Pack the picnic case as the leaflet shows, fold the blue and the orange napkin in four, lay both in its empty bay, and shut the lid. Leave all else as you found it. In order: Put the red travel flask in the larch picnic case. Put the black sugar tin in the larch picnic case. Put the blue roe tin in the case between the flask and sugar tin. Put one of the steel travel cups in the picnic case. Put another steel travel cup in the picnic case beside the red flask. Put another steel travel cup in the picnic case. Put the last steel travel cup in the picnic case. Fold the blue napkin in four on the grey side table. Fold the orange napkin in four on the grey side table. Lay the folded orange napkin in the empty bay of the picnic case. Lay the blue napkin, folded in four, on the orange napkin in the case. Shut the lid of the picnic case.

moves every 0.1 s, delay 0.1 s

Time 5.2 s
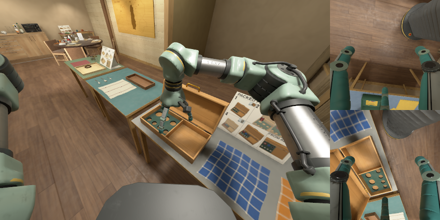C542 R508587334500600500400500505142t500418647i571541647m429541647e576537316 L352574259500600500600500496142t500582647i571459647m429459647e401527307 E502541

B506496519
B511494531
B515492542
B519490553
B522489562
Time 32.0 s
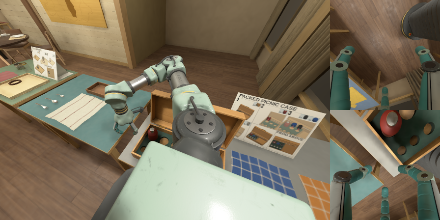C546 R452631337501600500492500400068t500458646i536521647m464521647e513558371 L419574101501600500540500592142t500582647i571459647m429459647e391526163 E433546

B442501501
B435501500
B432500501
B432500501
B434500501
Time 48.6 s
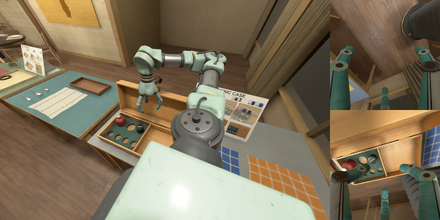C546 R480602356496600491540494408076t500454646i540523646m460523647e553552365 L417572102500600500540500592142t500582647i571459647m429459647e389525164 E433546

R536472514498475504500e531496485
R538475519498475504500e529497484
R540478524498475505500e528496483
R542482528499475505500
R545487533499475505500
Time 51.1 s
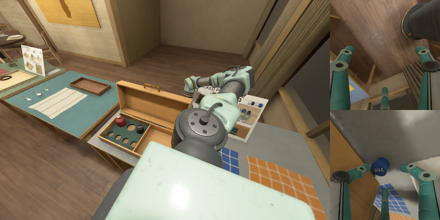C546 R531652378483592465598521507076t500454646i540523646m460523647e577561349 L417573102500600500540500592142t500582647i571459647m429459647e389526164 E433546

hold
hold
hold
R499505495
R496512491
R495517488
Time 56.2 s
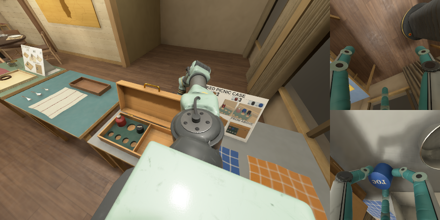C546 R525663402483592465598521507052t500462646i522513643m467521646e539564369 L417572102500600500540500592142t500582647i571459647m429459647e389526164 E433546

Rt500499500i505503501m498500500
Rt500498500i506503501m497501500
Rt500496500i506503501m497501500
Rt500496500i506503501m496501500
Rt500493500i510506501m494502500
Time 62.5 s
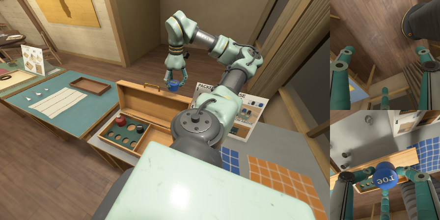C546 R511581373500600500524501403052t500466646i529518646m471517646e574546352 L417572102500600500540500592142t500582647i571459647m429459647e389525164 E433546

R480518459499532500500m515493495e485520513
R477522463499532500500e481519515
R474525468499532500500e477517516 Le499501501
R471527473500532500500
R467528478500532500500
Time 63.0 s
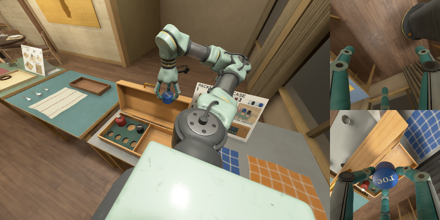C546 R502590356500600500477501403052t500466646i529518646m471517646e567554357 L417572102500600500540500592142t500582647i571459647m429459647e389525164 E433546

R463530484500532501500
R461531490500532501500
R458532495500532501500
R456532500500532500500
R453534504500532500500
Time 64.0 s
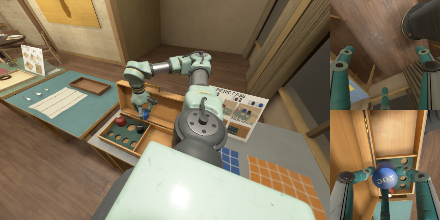C546 R466618355501600500410501455052t500466646i530518646m471518646e533555371 L417572102500600500540500592142t500582647i571459647m429459647e389526164 E433546

R447545520500531501500e443515504
R449547521501530500500e444518501
R455547519501525500500e451518499
R464543516501520501500
R477536511500513501500
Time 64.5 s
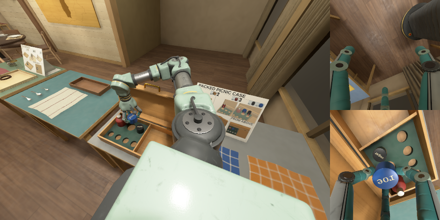C546 R447635362501600500400501491052t500466646i530518646m471518646e515560372 L418572102500600500540500592142t500582647i571459647m429459647e390526163 E433546

R487526506500508501500
R495515503
hold
hold
hold
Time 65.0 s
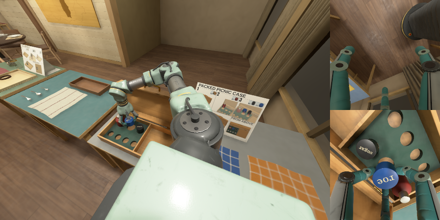C546 R441645366500600500400501504052t500466646i530518646m471518646e508565371 L418572102500600500540500592142t500582647i571459647m429459647e390525163 E433546

hold
R500508499501500500500i486493495
R499518499
R499523499501500501500
R499521500501500501500i484493495m515493495
R500517500
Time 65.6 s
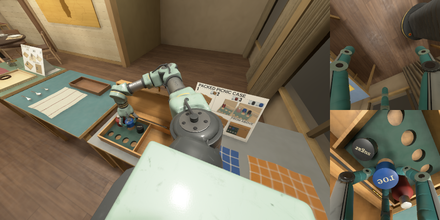C546 R441651366500600501400500504052t500467646i530518646m471518646e507568370 L418572102500600500540500592142t500582647i571459647m429459647e390525163 E433546

R500515500
R501513500
R501512500
R501512499
R501511499
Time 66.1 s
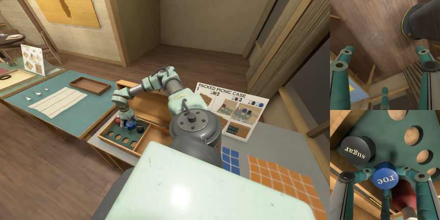C546 R440657366500600501400500504052t500467646i530519646m471518646e506571369 L418572102500600500540500592142t500582647i571459647m429459647e390525163 E433546

R501508499
hold
hold
hold
Rt500507498i488495497m511495497
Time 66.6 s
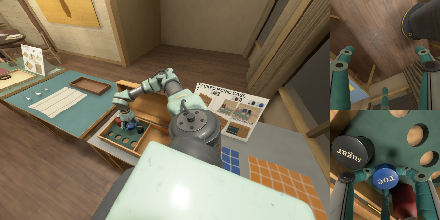C546 R440660366500600501400500504052t500467646i530519646m471518646e505572369 L418572102500600500540500592142t500582647i571459647m429459647e390525163 E433546

Rt500502499i496498499m504498499
Rt500499500i501500500m499500500
Rt500498500i502501500m498501500
Rt500497500i503502500m498502500
Rt500496500i503502500m497502500
Rt500495500i503501500m496502500
Ri502500500m497501500
R501496500t500501500i500499500m501498500
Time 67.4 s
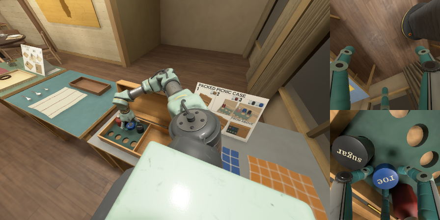C546 R440660366500600501400500504063t500461646i534521646m467521647e505572369 L418572102500600500540500592142t500582647i571459647m429459647e390525163 E433546

R501484500t500505499i495496499m506495498
R501468500t500502500i498498500m501499500
R503450500t500503499i495496499m505497499
R506437501t500499501i501500501m498501501
R509430502e514468505
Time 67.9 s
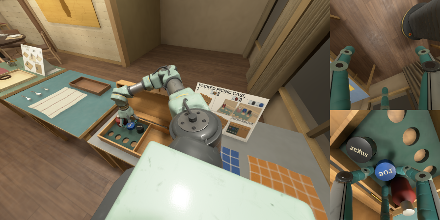C546 R441648366500600501400499504055t500464646i531517646m470517646e508567370 L418572102500600500540500592142t500582647i571459647m429459647e390525163 E433546

R513427503e517465505
R516428505t500499500i501501500
R519429507
R522430510
R523430513
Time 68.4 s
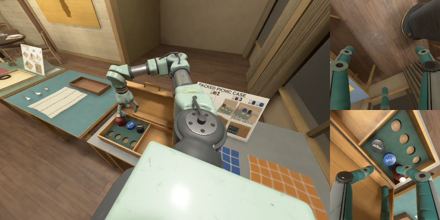C546 R447618368499600501400499504059t500462647i532519647m468519647e518553372 L418571102500600500540500592142t500582647i571459647m429459647e390524164 E433546

R525432516
R526434520
R528437526
R530441532
R533448539
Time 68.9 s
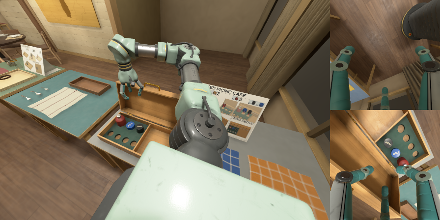C546 R456595376499600501400499504059t500462647i533519647m468519647e525547371 L418571102500600500540500592142t500582647i571459647m429459647e390525164 E433546

R536456545
R539469550
R542481553500500499500
R546496553e517500498
R548509551500500499500e519504497
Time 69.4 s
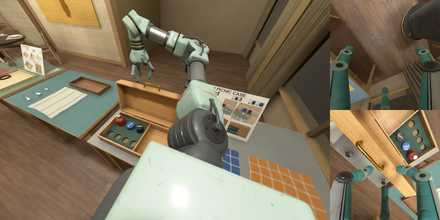C546 R470581395500600501400499504059t500462647i533519647m468519647e532544370 L418571102500600500540500592142t500582647i571459647m429459647e390525164 E433546

R549522546
R549532542
R549540535
R549544531
R548547526
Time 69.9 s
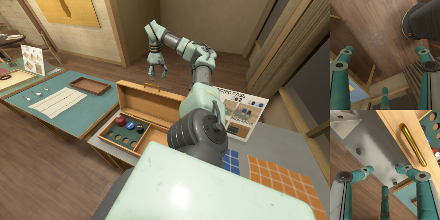C546 R489593412500600500400500504059t500462647i533519647m468519647e541549368 L418572102500600500540500592142t500582647i571459647m429459647e389526163 E433546

R547550523
R546552520
R545553517
R544554516
R543555514
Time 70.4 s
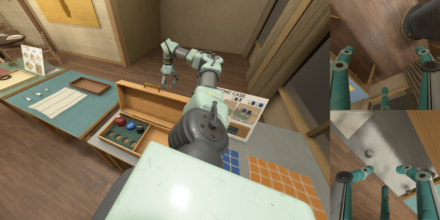C546 R508614422500600500400500504059t500462647i533519647m468519647e550555366 L417572102500600500540500592142t500582647i571459647m429459647e389525163 E433546

R542557513
R540557511500500500500
R535554510
R530549508
R522541506
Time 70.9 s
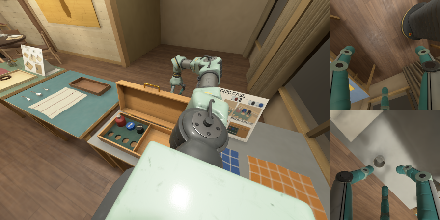C546 R523637427501600499400501504059t500462647i533519647m468519647e551557365 L417572102500600500540500592142t500582647i571459647m429459647e389526164 E433546

R515532504
R508520501
R504509500
hold
hold
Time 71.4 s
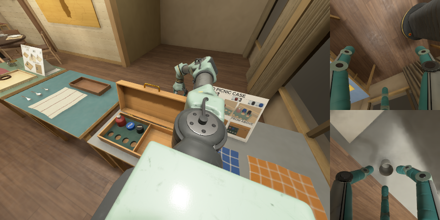C546 R528648428501600500400501504059t500462647i533519647m468519647e546559367 L417572102500600500540500592142t500582647i571459647m429459647e389526163 E433546

hold
hold
hold
R500498498
R499498497
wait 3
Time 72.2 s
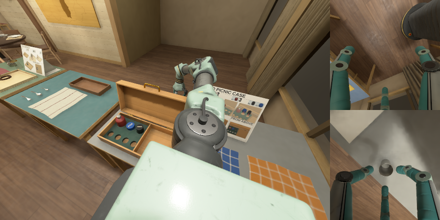C546 R528648428501600500400501504059t500462647i533519647m468519647e546559367 L417572102500600500540500592142t500582647i571459647m429459647e389526163 E433546

hold
R500510499
R499521500
R499530500e476514504
R499529500
R500521499
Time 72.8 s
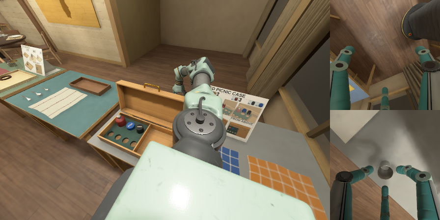C546 R527655428501600500400501504059t500462647i533519647m468519647e540562369 L417572102500600500540500592142t500582647i571459647m429459647e389526164 E433546

hold
hold
Rt500504500i496498500m504498500
Rt500505500
Ri496497500m505497500
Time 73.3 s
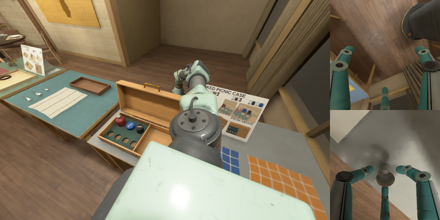C546 R527659428500600500400500504056t500464647i531518647m469518647e538564369 L417572102500600500540500592142t500582647i571459647m429459647e389525163 E433546

Rt500505500i496497500m505497500
Rt500505500i496497500m504497500
Rt500505500i496498500m505497500
Rt500505500i496498500m505497500
Rt500505500i496498500m505498500
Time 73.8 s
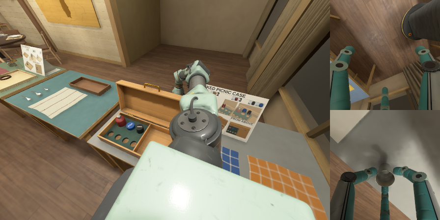C546 R527659428501600500400501504042t500471647i526514647m476514647e538564369 L417572102500600500540500592142t500582647i571459647m429459647e389525163 E433546

Rt500501500i499500500m501500500
Rt500504499i494497498m506497498
Rt500508497i489493495m511493495
Rt500511496i485491494m515491493
Ri486492494
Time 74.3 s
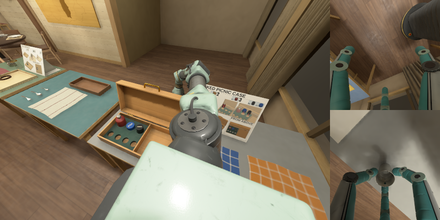C546 R527659428500600500400501504038t500473647i524514646m478513647e538564369 L417572102500600500540500592142t500582647i571459647m429459647e389525163 E433546

Rt500510496
Ri487493495m514493494
hold
Ri488492495
hold
hold
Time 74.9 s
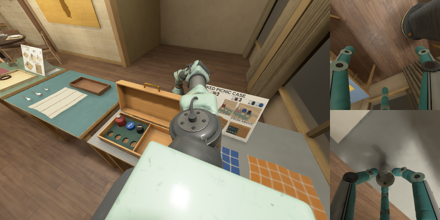C546 R527659428501600500400501504037t500473646i523514646m478512646e538564369 L417572102500600500540500592142t500582647i571459647m429459647e389525163 E433546

R500484499
R500469499
R498450499
R494439498
R481436498
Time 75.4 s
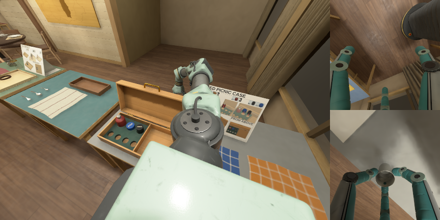C546 R527650428500600500400500504037t500473646i523513646m478513646e546559367 L417572102500600500540500592142t500582647i571459647m429459647e389525163 E433546

R467438498
R455443498500499500500
R448447497
R444450496500498500500
R443452494
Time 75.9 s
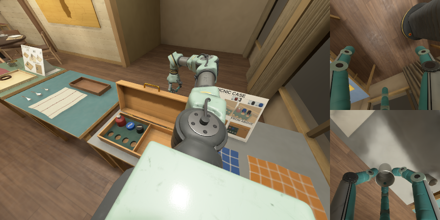C546 R514629428500600500400500503037t500473646i523513646m478513646e547556367 L417572102500600500540500592142t500582647i571459647m429459647e389526164 E433546

R443452493500498500500
R443453491
R442453490500498500500
R442454488500498500500
R443454485500497500500
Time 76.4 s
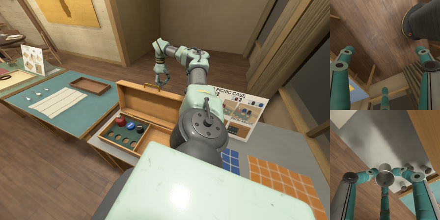C546 R491610426500600500400500501037t500473646i523513646m478513646e535552370 L417572102500600500540500592142t500582647i571459647m429459647e389525163 E433546

R444454482500497500500
R447454477500496500500e462475500
R450454471501495500500
R456455462501494500500
R462459453500493500500
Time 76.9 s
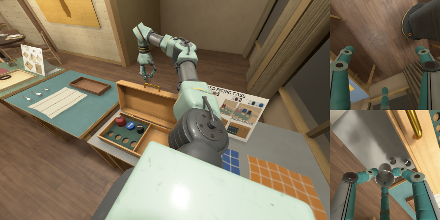C546 R467591418500600500400500495037t500473646i523513646m478513646e519541371 L418572102500600500540500592142t500582647i571459647m429459647e390525163 E433546

R472466443500492500500
R481475436500490500500
R492487430500489500500
R499499428499488500500
R503511428499487500500
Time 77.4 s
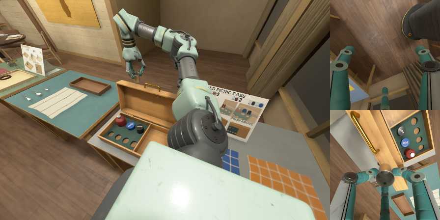C546 R457581397500600501401501484037t500473646i523513646m478513646e521539370 L418572102500600500540500592142t500582647i571459647m429459647e390526163 E433546

R504521430499486500500
R504530433499485500500
R502537436499485500500
R500543440499485500500
R498547444499485500500e494513502
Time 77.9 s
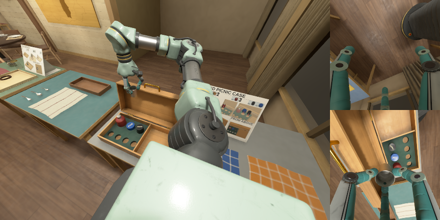C546 R457591368501600501407501464037t500473646i523513646m478513646e526545371 L418572102500600500540500592142t500582647i571459647m429459647e389526164 E433546

R496551447499485500500e487512502
R494553450499486501500e483512502
R493556453499486501500
R492558456499486501500
R492559459499487500500
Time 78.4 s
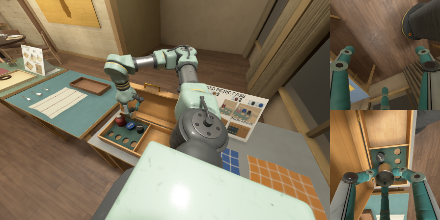C546 R455610349500600501415501448037t500473646i523513646m478513646e522549372 L418572102500600500540500592142t500582647i571459647m429459647e389526164 E433546

R492560463499488500500
R493557469499490500500
R495553475499491501500
R497544483500494501500
R499534490500496501500
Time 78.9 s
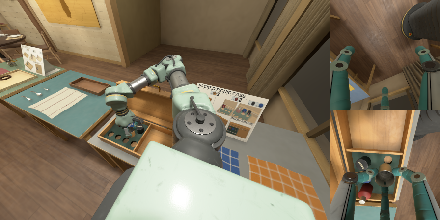C546 R452633335501600500424501435037t500473646i523513646m478513646e510559371 L418572102500600500540500592142t500582647i571459647m429459647e390526164 E433546

R500520495
hold
hold
hold
R501499500
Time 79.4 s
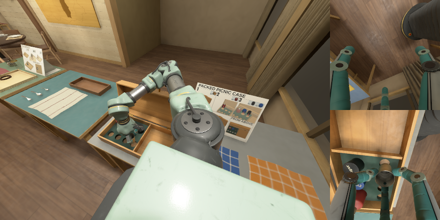C546 R451643333500600500427500432037t500473646i523513646m478513646e507564371 L418572102500600500540500592142t500582647i571459647m429459647e390526164 E433546

hold
hold
hold
R502499502
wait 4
R500509500500500499500e491502498
R499519500501500499500
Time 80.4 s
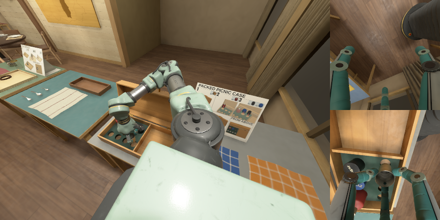C546 R451643333500600500427500432037t500473646i523513646m478513646e508564371 L418572102500600500540500592142t500582647i571459647m429459647e390526164 E433546

R498524500
R498522499
R500519499
R501516500
R502514500
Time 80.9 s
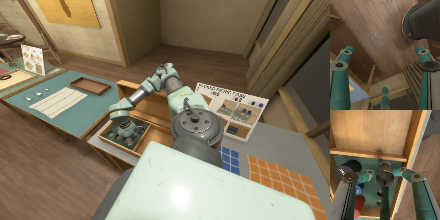C546 R451652333501600501427501432037t500473646i523513646m478513646e505568370 L418572102500600500540500592142t500582647i571459647m429459647e390526164 E433546

R501513500
R501512500
R501512500
hold
R501504499
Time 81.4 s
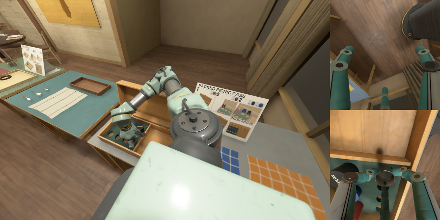C546 R451657333501600501427501432037t500473646i523513646m478513646e504570369 L418572102500600500540500592142t500582647i571459647m429459647e390526164 E433546

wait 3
R501500500t500505498i494496498m507496498
Rt500500501i499500500m501500500
Rt500499500i501501500m499501500
Rt500497500i502501500m498502500
Rt500497500i503502500m497502500
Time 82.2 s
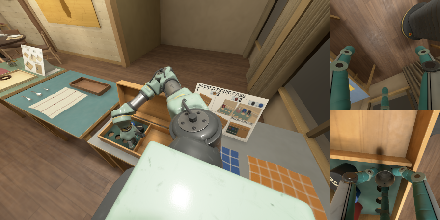C546 R451658333501600501427501432039t500472647i524514646m477513647e504571369 L418572102500600500540500592142t500582647i571459647m429459647e390526164 E433546

Rt500497500i503502500
Ri502501500m497502500
Ri501501500m497501500
Rt500499500m498501500
hold
R501492500
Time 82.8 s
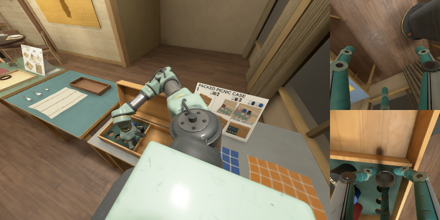C546 R451658333501600501427501432048t500468647i527516646m472516647e504571369 L418572102500600500540500592142t500582647i571459647m429459647e390526164 E433546

R501479500
R501464501t500494500i505503500m495503500
R501450502e507473505
R502444505
R502444509
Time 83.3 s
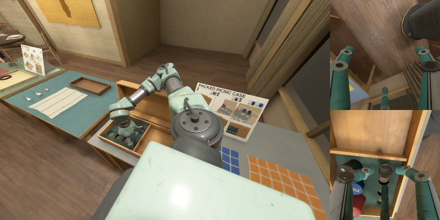C546 R451645334500600501427501432058t500462647i532518647m468518647e506564371 L418572102500600500540500592142t500582647i571459647m429459647e390526164 E433546

R502451510499500500500
R502460511
R502471508
hold
hold
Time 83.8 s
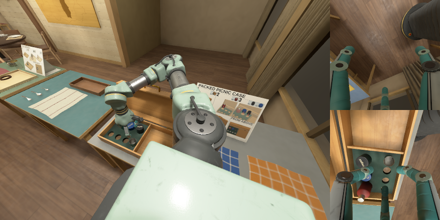C546 R451630337500600500427500432060t500462647i532519647m467519647e511557372 L418573102500600500540500592142t500582647i571459647m429459647e389526164 E433546

R501497500
hold
hold
B502500500
B508500500
B517500500
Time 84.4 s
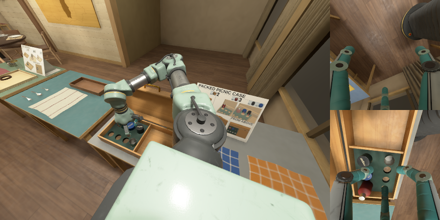C546 R451629338500600500427500432060t500462647i532519647m467519647e511557372 L418573102500600500540500592142t500582647i571459647m429459647e389526164 E433546

B526500499
B534500499
B542500499
B548500500
B553500499
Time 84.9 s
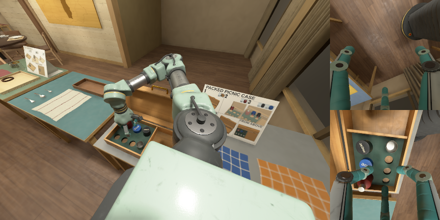C546 R450629338501600500427501432060t500462647i532519647m467519647e510557372 L417573102500600500540500592142t500582647i571459647m429459647e389526164 E433546

B556500499
B557500499
B557500499
B556500499
B553500499
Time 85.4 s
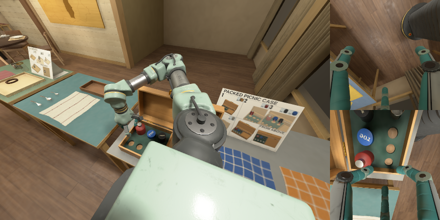C546 R451629338501600500427501432060t500462647i532519647m467519647e511557372 L418573102500600500540500592142t500582647i571459647m429459647e390526163 E433546

B548500499
B542500499
R503498499500500501500 B536500499
B528500500
B519500500
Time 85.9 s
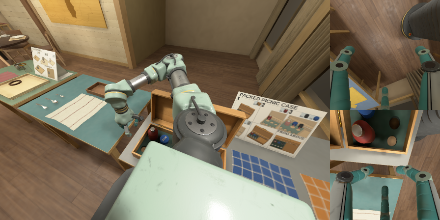C546 R452629337500600500427500432060t500462647i532519647m467519647e514557371 L418573101500600500540500592142t500582647i571459647m429459647e392525162 E433546

B509500500
hold
hold
hold
hold
